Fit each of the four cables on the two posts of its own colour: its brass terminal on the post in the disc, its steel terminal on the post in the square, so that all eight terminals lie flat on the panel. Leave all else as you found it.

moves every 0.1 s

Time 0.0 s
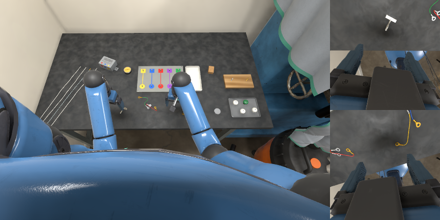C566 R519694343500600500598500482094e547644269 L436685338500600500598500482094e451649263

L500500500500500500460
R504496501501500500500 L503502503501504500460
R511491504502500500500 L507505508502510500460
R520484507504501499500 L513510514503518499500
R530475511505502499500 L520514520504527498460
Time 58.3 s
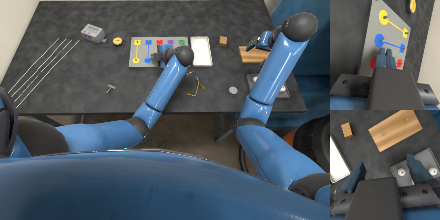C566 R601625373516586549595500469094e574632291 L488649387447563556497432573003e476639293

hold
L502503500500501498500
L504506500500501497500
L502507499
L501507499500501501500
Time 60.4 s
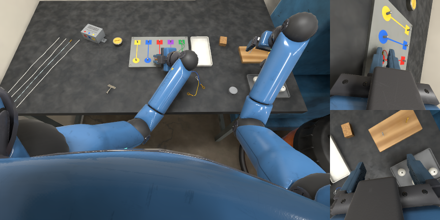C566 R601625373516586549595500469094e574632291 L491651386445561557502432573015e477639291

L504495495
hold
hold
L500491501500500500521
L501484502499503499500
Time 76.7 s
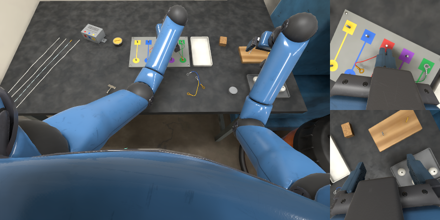C566 R601625373516586549595500469094e574632291 L497648415467583545593521529003e482619319

L495498523500508532500
L496498521503507529500
L497501515503505520500
L499505508502503511500
hold
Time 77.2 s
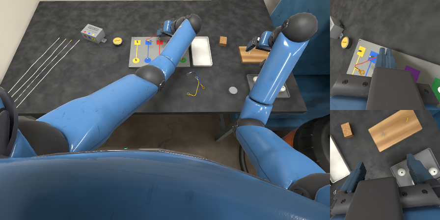C566 R601625373516586549595500469094e574632291 L495648424439561551577560521003e490607325

L500501500
hold
hold
hold
L500500500
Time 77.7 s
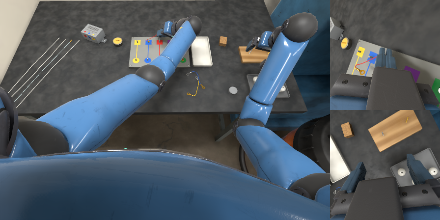C566 R601625373516586549595500469094e574632291 L495649424439561551577560521003e490607325

L500502500500501500500
L501504499500502500500
L501505498500502500500
L500505499
L500506500
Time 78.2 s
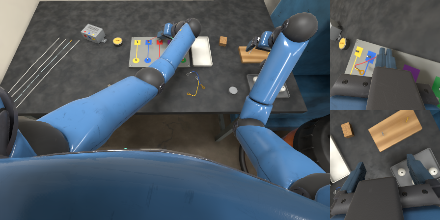C566 R601625373516586549595500469094e574632291 L495651424440560553578560519003e490609324

L500506500
L500505500
L500503499
hold
hold
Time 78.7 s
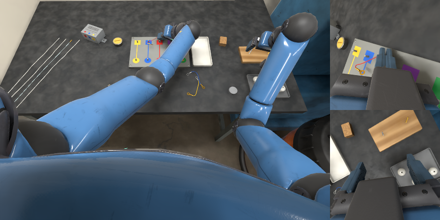C566 R601625373516586549595500469094e574632291 L495653424440560553578560519003e490608324

hold
L500500500500500500500
hold
hold
hold
L500500500500500500510
L500500500500500500506
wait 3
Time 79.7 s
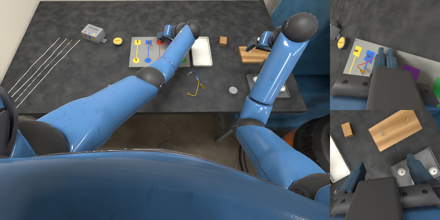C566 R601625373516586549595500469094e574632291 L495652424440560553577560520008e490608325

R500501501
L500501501500500500506
L499502500
L498502500
L498502500499500499500
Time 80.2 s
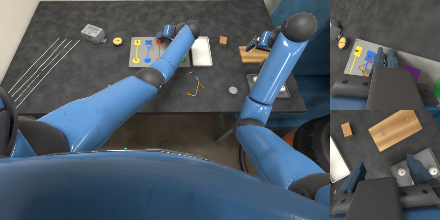C566 R601625373516586549595500469094e574632291 L494652424440560553577560520013e490609324

L500502500
R501500501 L503500497
L507496494
L509493492
L508491493
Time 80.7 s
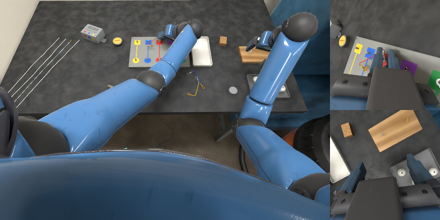C566 R601626373516586549595500469094e574632290 L497651421440561552578560519014e490610322

L504494496
hold
hold
L500500500
L500498499
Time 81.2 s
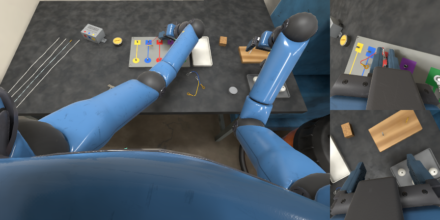C566 R601625373516586549595500469094e574632291 L498649420440561552578560519014e491611322

L499492499497499498500
L498488498493496494500
L497493495487489485500
L497502492482483476500
L497504492482480471500
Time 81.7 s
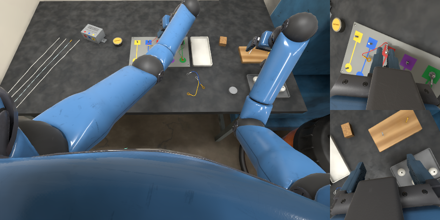C566 R601625373516586549595500469094e574632291 L497647418450581531586545522014e489601330

L498503492484478469500
L500502493489477468500
L501501495493478470500
L500505497496484478500
L500508499498490487500
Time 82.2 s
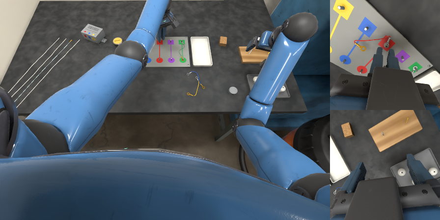C566 R601625373516586549595500469094e575632291 L497649415496600502585503552014e477595338

hold
L501502499500499498500
hold
L499500500
hold
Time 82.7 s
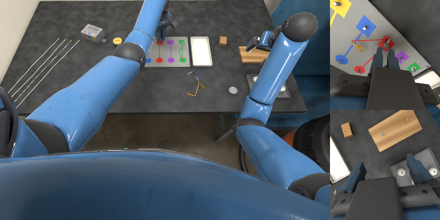C566 R601625373516586549595500469094e574632291 L497650415499600502584500554014e475597338

L500500500500500500496
L500504500
L500507500
L500507500
L500506500
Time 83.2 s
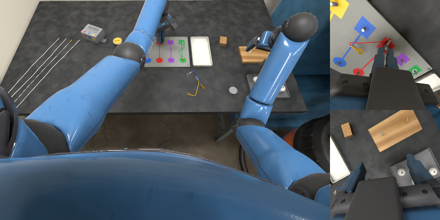C566 R601625373516586549595500469094e574632291 L497653415499600502584500554010e475597338

L500505500
L500505500
L500505500
L499505500
hold
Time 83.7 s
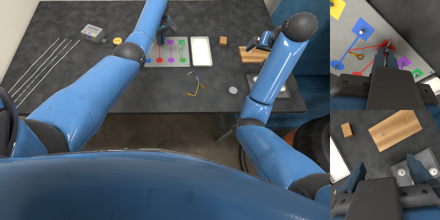C566 R601625373516586549595500469094e574632291 L497656416499600502584500554010e475597338

L500500500
hold
hold
hold
L500494500500500500503
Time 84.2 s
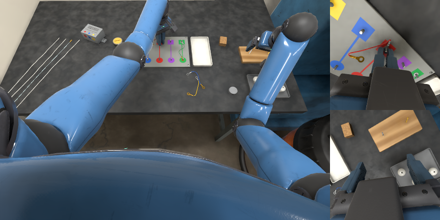C566 R601625373516586549595500469094e574632291 L497656416499600502584500554010e475597338

L500488500500500500506
L500487499
L500489499
L500494500
L500497500
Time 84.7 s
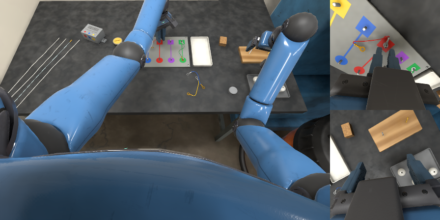C566 R601625373516586549595500469094e574632291 L497650416499600502584500554016e475596338

hold
hold
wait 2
L498494500501497501497
L496489499503492503500
L492492496506483505500
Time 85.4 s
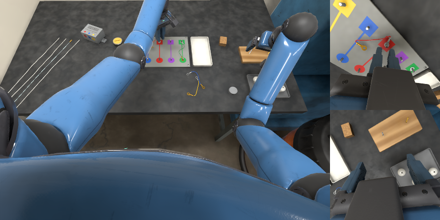C566 R601625373516586549595500469094e574632291 L496648415497600504581500559013e475598337

L487497493509475508500
L484499492509470511500
L484498491508468513500
L483498490507468514500
L483499489505469514500
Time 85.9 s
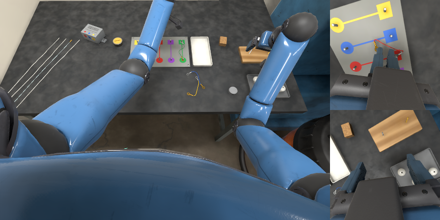C566 R601625373516586549595500469094e574632291 L489647412475596511542500591013e478607331

L484498489503470514500
L486498490502473513500
L490498492501481510500
L494498494500488506500
L497499497500494503500
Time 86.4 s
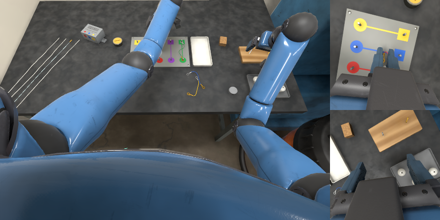C566 R601625373516586549595500469094e574632291 L481646406450587497494500600013e481601333

hold
hold
L500499500
L500500500
L500505500
L500510500
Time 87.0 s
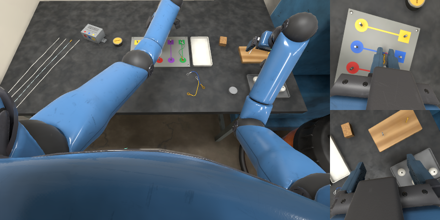C566 R601625373516586549595500469094e574632291 L481647406450586497493500600013e481600334

L500512500
L500511501500501499500
L500508500
L500505500500500500500
L500502500
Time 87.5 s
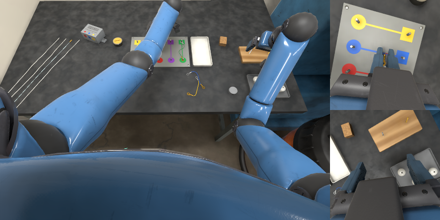C566 R601625373516586549595500469094e574632291 L481652406450587497493500600013e481600334

hold
hold
hold
L500500499505500500500
L501500499511500500500
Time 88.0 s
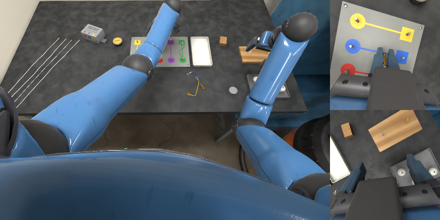C566 R601625373516586549595500469094e574632291 L481653406450587501493495600013e481603332

L501501498512500501500
L500501499510500501500
L500501499
hold
L500500500
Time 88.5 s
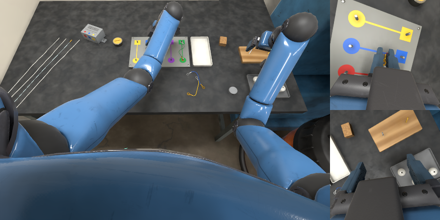C566 R601625373516586549595500469094e574632291 L481653406449586511493483598013e480613326

hold
hold
L500499500501500500487
hold
hold
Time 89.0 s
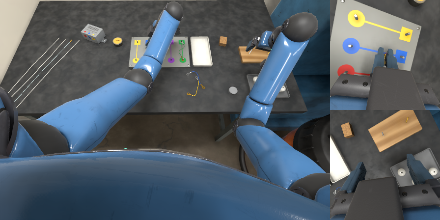C566 R601625373516586549595500469094e574632291 L481653406449585512493482598009e480613326

hold
hold
hold
L502500498500506500500
L504500496500513500500
L505500494500518500500
